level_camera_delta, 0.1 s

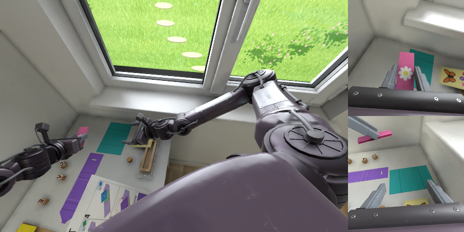R -212 569 316, -84 50 21, 23 -2 97, 89. L -403 517 267, -7 67 74, 100 0 10, 36. Base. Camera 1473, 0 81 59, 100 0 0

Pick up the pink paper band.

R490512491497498484521 L499500500500500500498 B500500500
